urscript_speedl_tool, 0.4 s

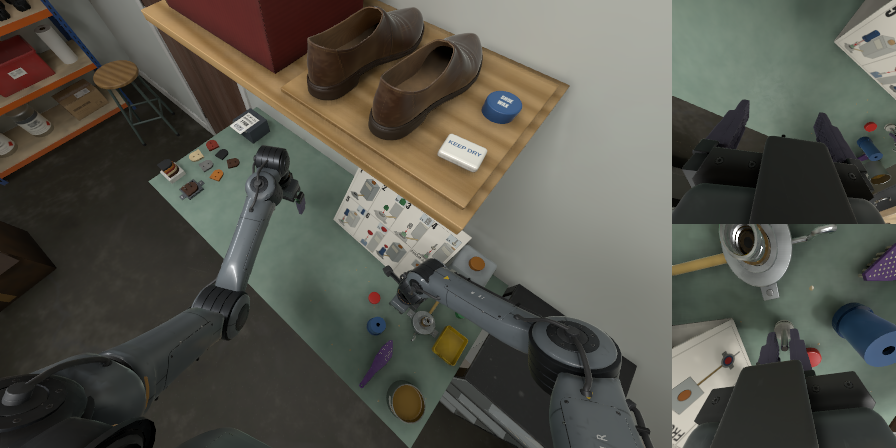R 212 912 151, 0 100 0, -67 0 -75, 19. L -157 726 424, 0 100 0, 93 0 -37, 94. Base. Camera 934, 0 90 44, 100 0 0

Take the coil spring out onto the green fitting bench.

speedl(in_tool([0.013, -0.001, -0.063, 0.00, 0.00, 0.00]), a=5) # right
rq_move(139) # right
speedl(in_tool([0.000, 0.000, 0.000, 0.00, 0.00, 0.00]), a=5) # left
rq_move(0) # left
set_base([0.000, 0.000, 0.000])
